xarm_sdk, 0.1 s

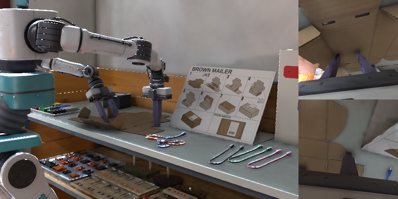R 586 -179 12, 0 -1 -100, 13 -99 1, 0. L 455 -30 19, 4 -58 -81, 100 7 0, 58. Base. Camera -577 -1350 393, 68 72 -16, 73 -69 0
right.set_servo_cartesian([585.7, -179.1, 12.1, 179.4, -0.2, 7.6])
right.set_gripper_position(0)
left.set_servo_cartesian([454.9, -30.0, 19.3, 179.7, 35.5, 93.6])
left.set_gripper_position(388)
base.move(0.0, 0.0, 0.0)

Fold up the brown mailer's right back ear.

right.set_servo_cartesian([584.8, -171.4, 12.1, 179.8, -0.1, 7.6])
left.set_servo_cartesian([449.0, -30.1, 2.3, 179.9, 34.3, 92.9])
left.set_gripper_position(396)
base.move(0.0, 0.1, 0.0)
